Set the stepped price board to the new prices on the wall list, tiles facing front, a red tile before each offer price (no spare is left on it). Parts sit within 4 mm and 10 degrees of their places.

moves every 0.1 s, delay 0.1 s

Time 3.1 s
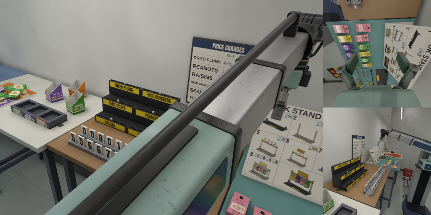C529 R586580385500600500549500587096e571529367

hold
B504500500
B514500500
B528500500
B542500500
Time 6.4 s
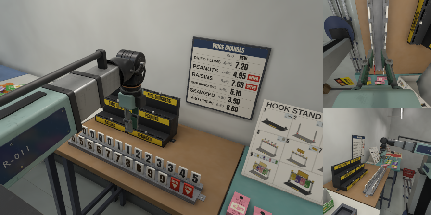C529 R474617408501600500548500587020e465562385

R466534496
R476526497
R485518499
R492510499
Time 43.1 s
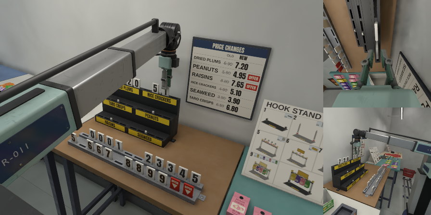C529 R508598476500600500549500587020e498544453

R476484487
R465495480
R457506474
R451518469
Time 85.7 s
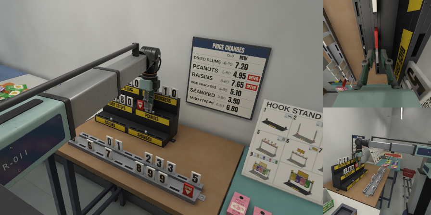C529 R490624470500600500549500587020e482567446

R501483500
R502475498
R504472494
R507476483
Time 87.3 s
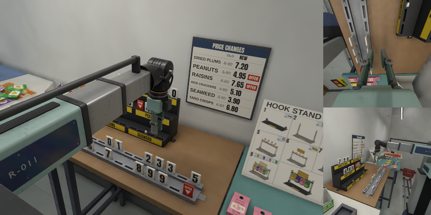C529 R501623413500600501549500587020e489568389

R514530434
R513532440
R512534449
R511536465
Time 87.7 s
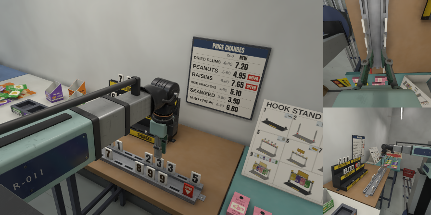C529 R505633392500600501549500587020e491576370

R509535480
R506530491
R503522497
R501513499
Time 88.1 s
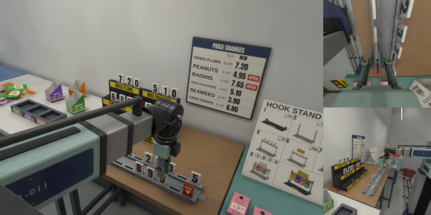C529 R508644385500600500549500587020e492585365

hold
hold
hold
hold
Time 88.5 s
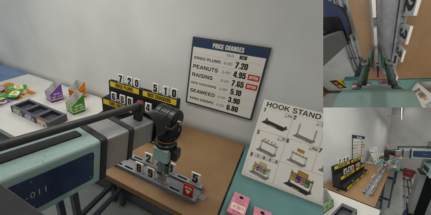C529 R508646385500600500549500587020e493586365

R499500500500500500480
hold
hold
hold
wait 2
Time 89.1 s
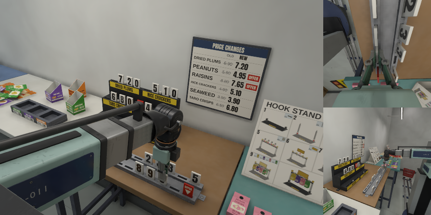C529 R508646385500600500549500587005e492586365

R500496500
R500488500
R501478501
R502471502
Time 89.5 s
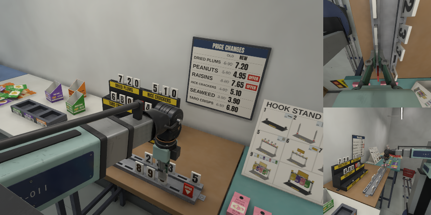C529 R508643385500600500549500587005e492584365

R503466512
R504464527
R502465545
R500467558
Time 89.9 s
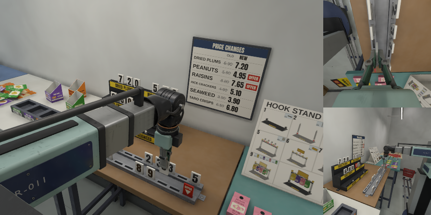C529 R509632392500600500549500587005e494574372

R496471566
R493475570
R491479572
R490482572
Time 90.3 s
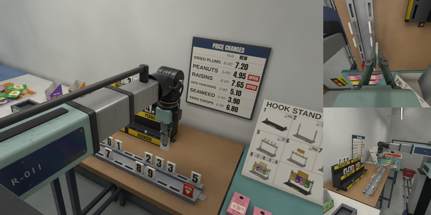C529 R508623414500600500549500587005e495567393

R489484573
R489486573
R488487573
R488489573
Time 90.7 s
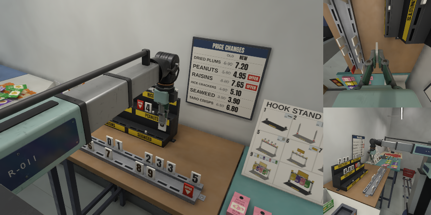C529 R505618438500600500549500587005e494562416

R488492571
R489496567
R492502553
R495508532
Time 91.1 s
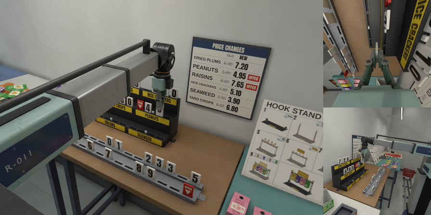C529 R502616460500600500549500587005e492561437

R498512513
R499513503
R500511500
R500507500
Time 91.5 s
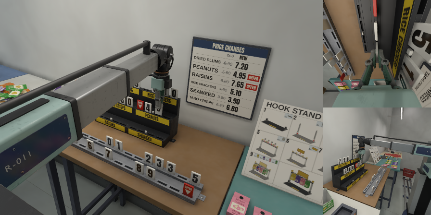C529 R502620463500600500549500587005e492564440

hold
hold
hold
R500505500
R500509500500500500514
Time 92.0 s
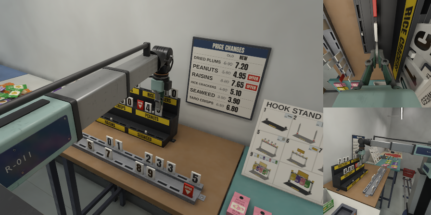C529 R502621463500600500549500587005e492565440

R500509500
hold
hold
R500499500
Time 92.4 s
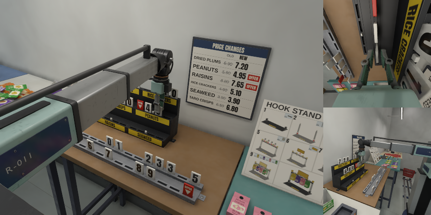C529 R502623463500600500549500587020e492567440

R500492500
R501483500
R503476498
R506473494
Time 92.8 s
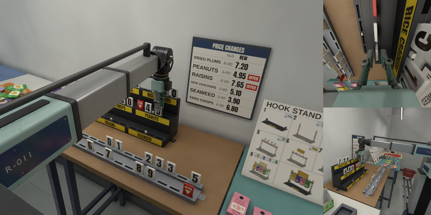C529 R502619463500600500549500587020e492563440

R511476485
R515481474
R520490460
R523499450
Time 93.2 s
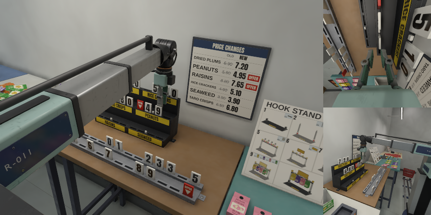C529 R506613456500600500549500587020e496558433

R526506442
R528511437
R529516434
R529519433
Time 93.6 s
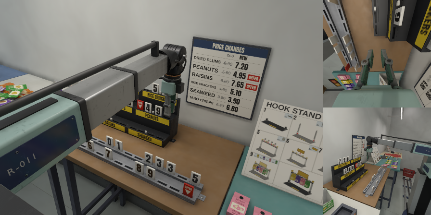C529 R514615436500600501549500587020e502560414

R528521434
R528523434
R528524435
R528526436
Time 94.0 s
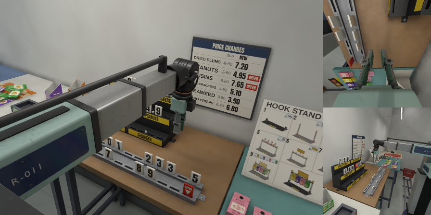C529 R523623414499600501549500587020e509566394

R527529438
R526530442
R524532449
R522533458
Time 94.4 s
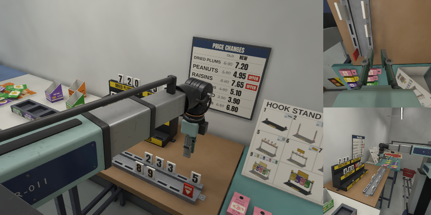C529 R531632394499600501549500587020e514575376

R518534471
R513533483
R508528492
R504521497
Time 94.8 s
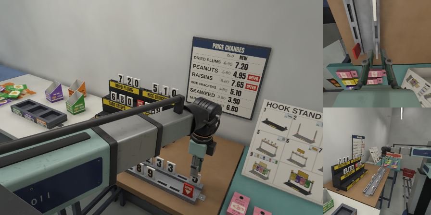C529 R536643387499600501549500587020e518584369

R502513499
hold
hold
hold
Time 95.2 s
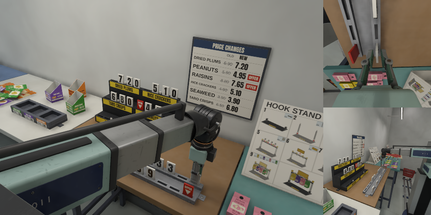C529 R536646386500600500549500587020e519587369

hold
R500500500500500500480
hold
hold
hold
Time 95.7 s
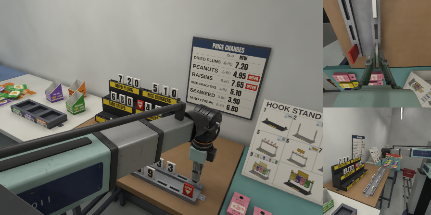C529 R536646386500600500549500587005e519587369

hold
hold
R500495500
R500487500
R499480501
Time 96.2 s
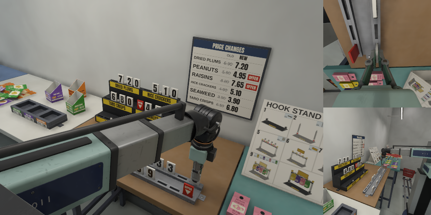C529 R536645386500600500549500587005e519586369

R498475503
R495473512
R490472526
R484471541
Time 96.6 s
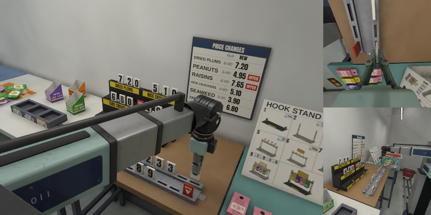C529 R535637389500600500549500587005e518578372

R480472554
R477472561
R475474565
R474476566
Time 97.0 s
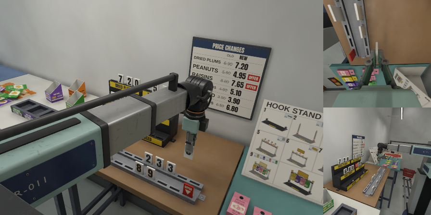C529 R529627408500600500549500587005e513570389

R474478567
R474479568
R474480568
R474483568
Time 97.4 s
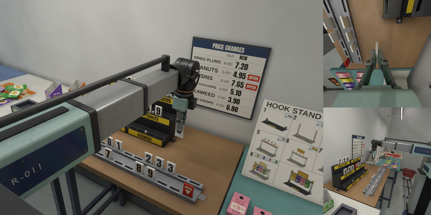C529 R521620431500600500549500587005e507564410

R474485567500500500500
R476489563
R478494555
R484502541
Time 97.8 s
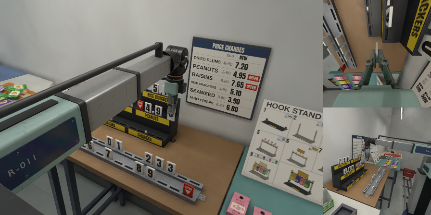C529 R514616452500600500549500587005e502561430

R491508524
R496512510
R499513503
R500511500
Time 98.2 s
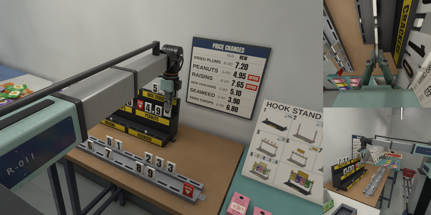C529 R511619458500600500549500587005e500563436

hold
R500504500
hold
hold
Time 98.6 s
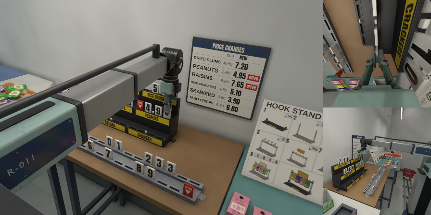C529 R511621458500600500549500587005e500565436

R500500500
R500501500
R500504500
R500508500500500500514
R500508500
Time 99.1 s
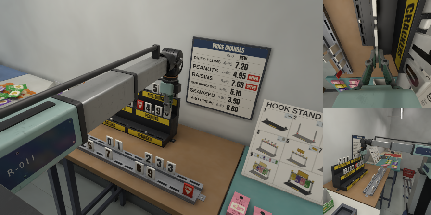C529 R511622458500600500549500587005e500566436

hold
hold
R500499500
R500492500
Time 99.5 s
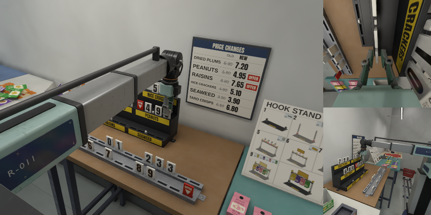C529 R511624458500600500549500587020e500567436

R500483500
R502475498
R504472494
R507476482
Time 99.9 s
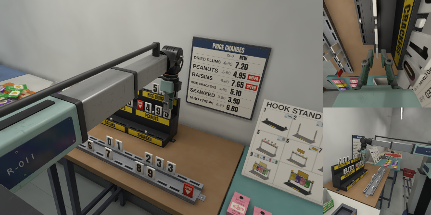C529 R512617457500600500549500587020e501561435

R509481469
R511491454
R513499443
R515506434
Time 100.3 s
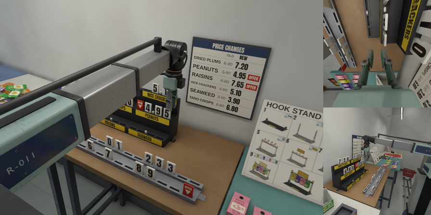C529 R515613445500600500549500587020e503558423

R515511430
R515515429
R514517429
R514520429
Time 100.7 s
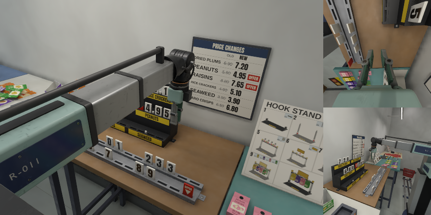C529 R519617422500600500549500587020e505561401

R514521429
R514523430
R513525431
R513528432
